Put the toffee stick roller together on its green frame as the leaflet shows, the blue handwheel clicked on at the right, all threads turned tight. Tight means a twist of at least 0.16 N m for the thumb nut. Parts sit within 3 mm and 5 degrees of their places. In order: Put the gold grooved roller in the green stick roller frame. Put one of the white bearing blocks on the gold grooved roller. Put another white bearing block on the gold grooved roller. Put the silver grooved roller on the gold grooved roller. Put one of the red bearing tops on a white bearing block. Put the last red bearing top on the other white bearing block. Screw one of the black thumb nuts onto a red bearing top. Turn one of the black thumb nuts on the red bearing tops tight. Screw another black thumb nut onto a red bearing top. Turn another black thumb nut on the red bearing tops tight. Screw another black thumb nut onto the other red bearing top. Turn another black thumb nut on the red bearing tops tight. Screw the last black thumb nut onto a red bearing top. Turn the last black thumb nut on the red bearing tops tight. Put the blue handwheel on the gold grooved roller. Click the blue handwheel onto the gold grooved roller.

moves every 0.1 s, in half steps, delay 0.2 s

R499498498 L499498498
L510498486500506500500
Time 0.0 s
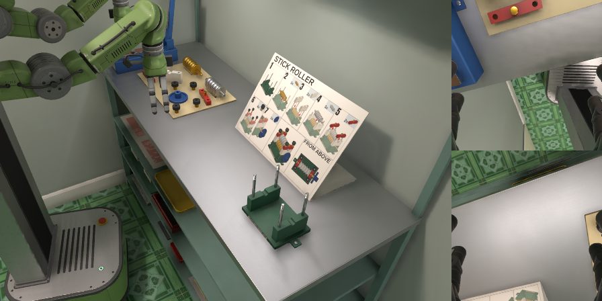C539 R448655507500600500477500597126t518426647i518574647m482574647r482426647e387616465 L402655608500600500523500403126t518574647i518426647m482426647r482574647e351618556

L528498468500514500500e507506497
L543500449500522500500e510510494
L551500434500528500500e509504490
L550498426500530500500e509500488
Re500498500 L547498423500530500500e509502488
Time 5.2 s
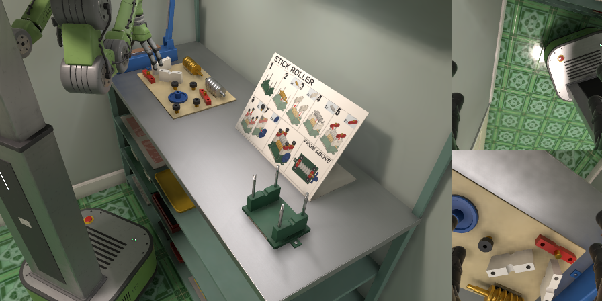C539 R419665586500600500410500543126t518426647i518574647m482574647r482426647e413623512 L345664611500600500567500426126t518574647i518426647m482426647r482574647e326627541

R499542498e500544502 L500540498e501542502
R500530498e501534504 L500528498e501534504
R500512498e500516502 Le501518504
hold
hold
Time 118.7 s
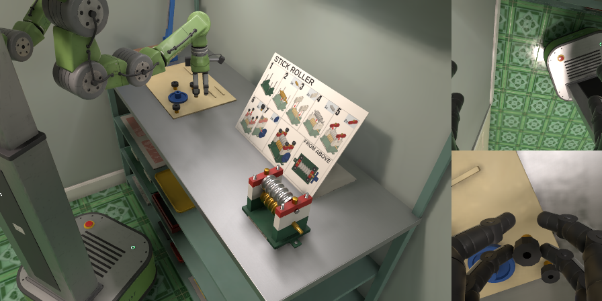C539 R477681563500600500511500401020t518482647i518518647m482520648r482479648e431627502 L352661604500600500563500422126t518574647i518426647m482426647r482574647e329626535

Rm500492497
Rr500509497
R500500498r500509497
Rm500491497
R500498498r500510497
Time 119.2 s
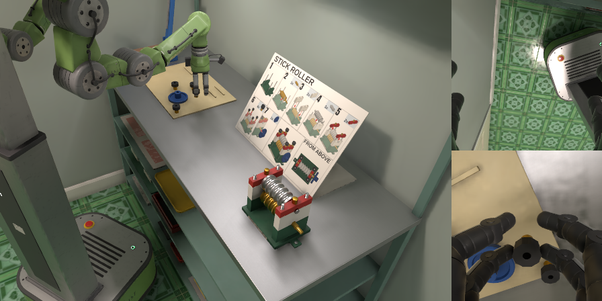C539 R477682563500600500511500401020t518482647i518518647m482520647r482480647e431627502 L352661604500600500563500422126t518574647i518426647m482426647r482574647e329626535

Rm500490497r500510496
Rr500511496
hold
Rm500489496
R505492489r500511496
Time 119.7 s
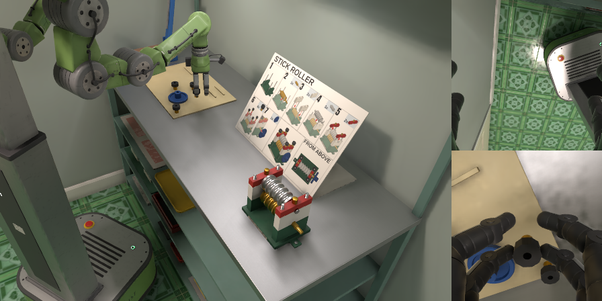C539 R477682563500600500511500401020t518482647i518518647m482520647r482480647e431627502 L352661604500600500563500422126t518574647i518426647m482426647r482574647e329626535

R513480470r500512496
R525472446500502500500m500488496
R539472423500504500500
R546474410500506500500r500513496
R549476407m500487496e502496466
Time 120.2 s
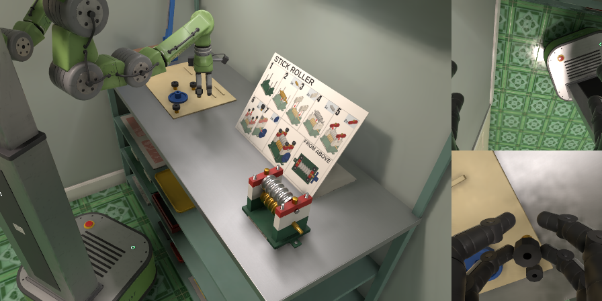C539 R482678555500600500510500400019t518482647i518518646m482520647r482480647e431626499 L352662604500600500563500422126t518574647i518426647m482426647r482574647e329626535

R549480405498504500500e505500470
R549480405498506500500r500514496e508502473
R549480405498506500500m500486495e512500476
R549480405498506500500e513494478
R549480405498506500500e519496482
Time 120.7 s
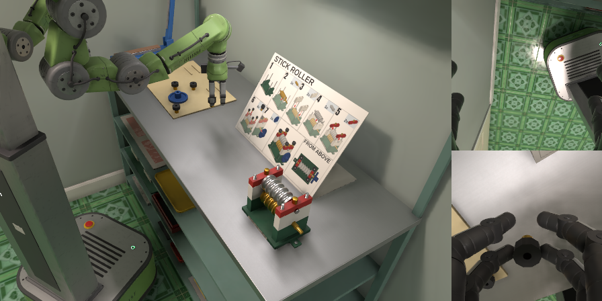C539 R495672530500600501505501400019t518482647i518518646m482520647r482480647e431625489 L352661604500600500563500422126t518574647i518426647m482426647r482574647e329626536

R550480403498506500500m500485495r500515495e523494483
R550480403498506500500e525490481
R549480405498506500500
R547480406498506500500m500484495r500516495
R549478405
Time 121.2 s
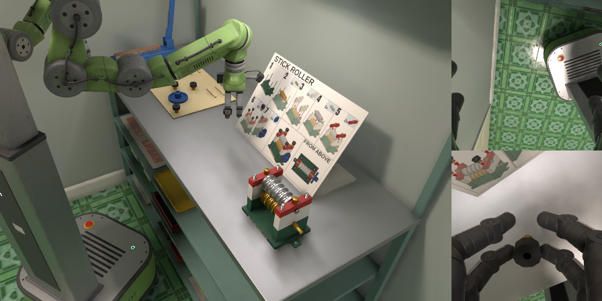C539 R508667505500600501499501400019t518482647i518518646m482520647r482480647e436624483 L352661603500600500563500422126t518574647i518426647m482426647r482574647e329626536

R549478405499504498500
R547478404499506498500m500483494r500516494
R547480406498506500500r500517494
R547480406498506500500
R549478407499506498500
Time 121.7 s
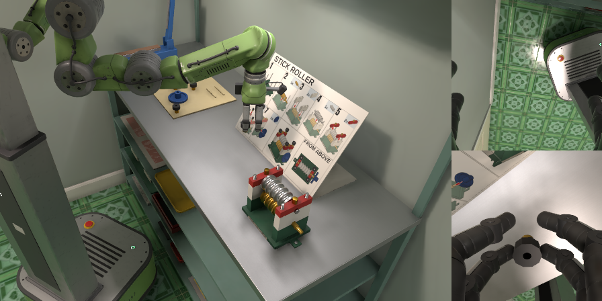C539 R522662479500600500494500400019t518482647i518518646m482520647r482480647e446619477 L352661603500600500563500422126t518574647i518426647m482426647r482574647e329626536

R549478405499506498500m500482494r500517493
R547478404499506498500r500518493
R547478404499506498500
R547478406499506498500m500481493
R547478406499506498500
